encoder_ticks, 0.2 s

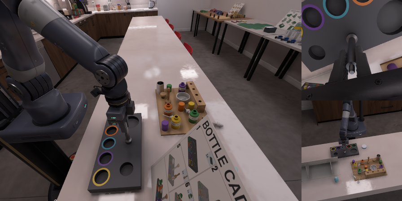R joints 24 30 96 0 54 165, 435 -165 127, 0 0 -100, 15 99 0, 15. Torso joints 565. Base. Camera 527 -490 508, 2 77 -63, 100 -6 -4
2319,2385,3142,2047,2664,3923,15,565,0,0,2048

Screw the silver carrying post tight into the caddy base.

2318,2386,3141,2047,2664,3929,0,565,0,0,2048
